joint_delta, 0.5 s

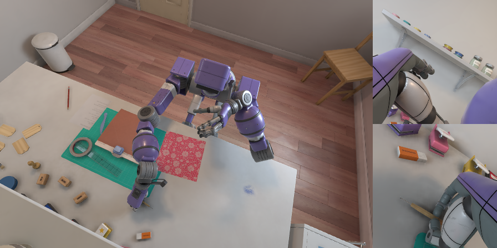R joints 132 14 -70 47 51 -76 43, 797 -131 -2, 0 1 -100, 98 -21 -1, 0, tips 18 36 106, 19 55 107, 6 44 65, -10 42 58. L joints 129 28 -31 136 39 -90 114, 487 5 354, 48 -86 -18, -83 -37 -42, 96, tips 15 12 123, 21 -106 124, 4 -106 125, -13 -107 122. Torso joints 147. Camera 837 41 944, -47 -11 -88, -33 94 7

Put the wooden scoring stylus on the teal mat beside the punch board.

R509567518612514446499501t501503499i501497499m500500500r500500501
